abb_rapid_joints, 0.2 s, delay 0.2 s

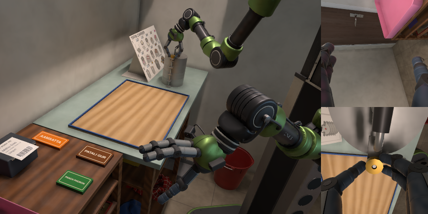R joints 75 20 95 32 -91 132, 269 -716 207, -1 1 -100, -94 34 1, 22, tips 0 -22 145, 12 16 146, -12 18 146. L joints 11 -6 129 0 -92 0, 565 316 294, 92 19 -34, -33 -6 -94, 126, tips 0 75 145, 12 -74 147, -12 -74 147. Torso joints 718. Base. Camera 672 670 663, -22 -84 -49, -97 19 12
T_ROB_R: MoveAbsJ [75.4,19.7,95.5,31.9,-90.5,131.8], vmax, fine, tool0;
T_ROB_R: g_MoveTo 22.2;
T_ROB_R: Set_thumb [0.0,-22.1,145.2];
T_ROB_R: Set_index [11.5,16.5,146.2];
T_ROB_R: Set_middle [-11.5,18.1,146.4];
T_ROB_L: MoveAbsJ [11.3,-6.1,128.7,-0.1,-92.2,0.0], vmax, fine, tool0;
T_ROB_L: g_MoveTo 126.1;
T_ROB_L: Set_thumb [0.0,75.2,145.4];
T_ROB_L: Set_index [11.5,-74.1,146.5];
T_ROB_L: Set_middle [-11.5,-74.1,146.5];
Set_torso [718.3];
Set_base [0.0,0.0,0.0];

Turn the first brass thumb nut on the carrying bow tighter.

T_ROB_R: MoveAbsJ [71.4,15.8,101.2,10.8,-78.1,165.2], vmax, fine, tool0;
T_ROB_R: g_MoveTo 5.6;
T_ROB_R: Set_thumb [0.0,-16.2,143.5];
T_ROB_R: Set_index [11.5,13.1,145.1];
T_ROB_R: Set_middle [-11.5,14.4,145.3];
T_ROB_L: MoveAbsJ [11.3,-6.2,128.7,-0.1,-92.1,-0.1], vmax, fine, tool0;
Set_base [0.0,0.1,0.0];
